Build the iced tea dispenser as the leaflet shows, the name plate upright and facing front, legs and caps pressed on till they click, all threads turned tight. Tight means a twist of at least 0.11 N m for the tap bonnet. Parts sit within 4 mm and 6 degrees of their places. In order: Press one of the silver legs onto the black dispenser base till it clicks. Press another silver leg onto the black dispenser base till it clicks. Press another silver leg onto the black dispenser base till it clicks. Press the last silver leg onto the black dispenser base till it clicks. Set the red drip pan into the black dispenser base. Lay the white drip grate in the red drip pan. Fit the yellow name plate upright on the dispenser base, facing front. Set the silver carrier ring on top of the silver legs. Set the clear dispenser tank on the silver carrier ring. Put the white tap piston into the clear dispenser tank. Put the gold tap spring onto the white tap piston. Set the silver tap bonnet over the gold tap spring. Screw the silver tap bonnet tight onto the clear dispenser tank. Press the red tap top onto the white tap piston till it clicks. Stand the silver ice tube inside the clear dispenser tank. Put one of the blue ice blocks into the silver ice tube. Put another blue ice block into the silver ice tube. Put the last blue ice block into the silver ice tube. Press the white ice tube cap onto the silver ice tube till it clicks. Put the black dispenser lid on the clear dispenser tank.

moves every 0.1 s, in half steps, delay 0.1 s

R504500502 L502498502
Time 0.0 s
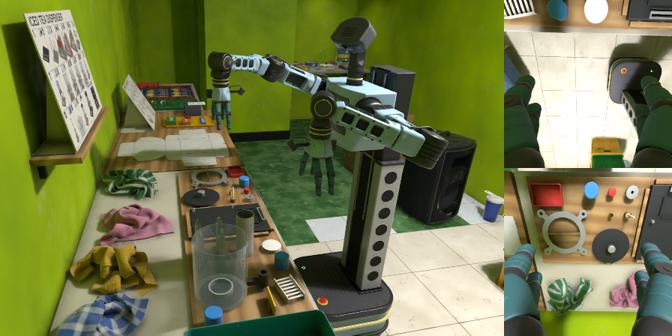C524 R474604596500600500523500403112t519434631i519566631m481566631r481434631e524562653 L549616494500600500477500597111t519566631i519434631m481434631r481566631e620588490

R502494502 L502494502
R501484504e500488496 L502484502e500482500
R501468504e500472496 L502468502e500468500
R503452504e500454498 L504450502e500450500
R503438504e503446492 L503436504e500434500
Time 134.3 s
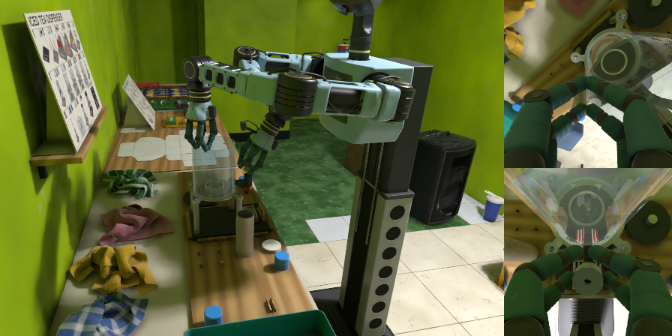C524 R498622531448585490479499598000t519489627i519505625m481523630r481477630e497550602 L466597511500600499548500588000t519504630i519494630m481492630r481505629e527548466

Rt500498501i500503502m500481494r500518494
R502504500t500492503i500512505m500491498r500508498
Rt500488504i500517506m500498500r500501500
R500502500500500498500t500497501i500505502m500488497r500511497
Rt500508497i500490495m500478492r500521492
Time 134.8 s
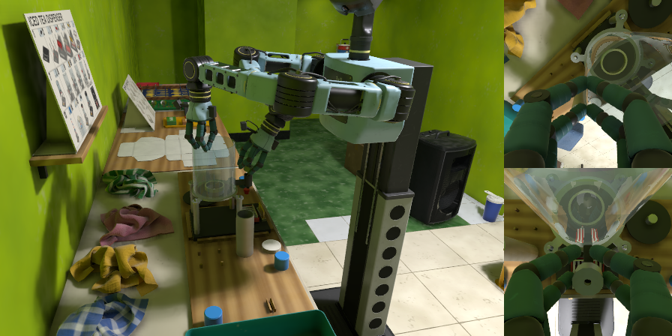C524 R498622531448585490479499598013t519483629i519512628m481523631r481476630e497550602 L466597511500600499548500588000t519504630i519494630m481492630r481505629e527548466

R502498500500500500500t500511496i500484493m500476491r500524491 L502500500
Ri500488494
Ri500495498
Rt500501499i500498499
hold
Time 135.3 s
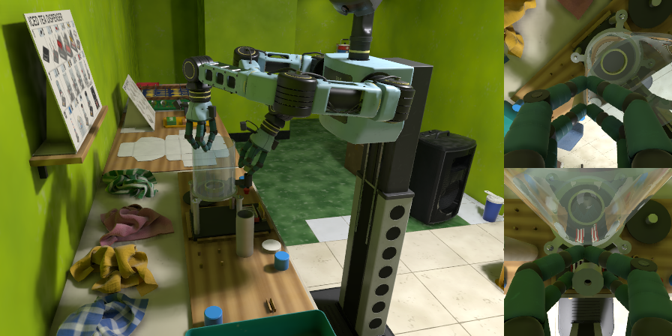C524 R498622531449585490479499598000t519490626i519503624m481523631r481477630e497550602 L466597511500600499548500588000t519504630i519494630m481492630r481505629e527548466

Rt500495502i500507503m500486495r500513496
Rt500489504i500516506m500497499r500503500
Rt500491503i500514505m500495499r500504499
Rt500501499i500499499m500485495r500515495
Rt500511496i500485493m500476491r500524491 Lr500495498
Lt500495498i500507497m500507497
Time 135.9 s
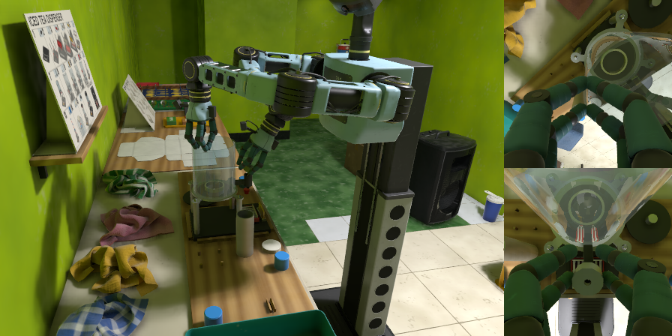C524 R498622531449585490479499598017t519482629i519515629m481523631r481477630e497550602 L466597511500600499548500588000t519504630i519494630m481492630r481505629e527548466

Rt500506498i500491496 Lm500506497r500496498
Rt500501499i500497499 Lt500496499i500506498
Rt500497501i500503502m500482494r500517494
R502490500t500491503i500512505m500492498r500507498
R502480500t500490503i500514505m500495498r500504499 Li500507497m500507497r500495498
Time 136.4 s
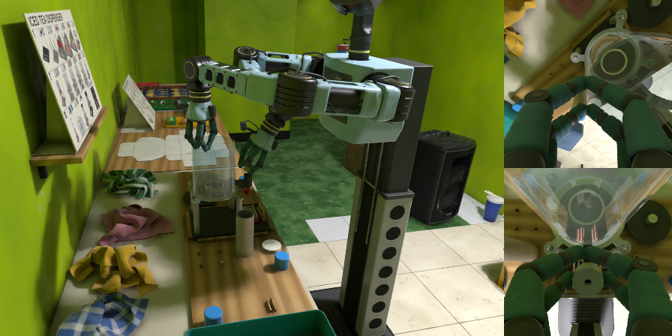C524 R498622531449585490479499598000t519489627i519505625m481523630r481477630e497550602 L466597511500600499548500588000t519504630i519494630m481493630r481505629e527548466

R502470500t500499501i500502501m500485496r500514496 Lt500495497i500508496r500494497
R502464500t500509496i500488494m500476490r500524491 Lt500496498i500507497m500506498r500495498
R502462500t500510496m500476491 Lt500495498i500507497m500507497
R502464502t500506498i500491496 Li500509496m500508496r500493497
R502474500i500497499 Lt500495498i500507497m500506497r500495498
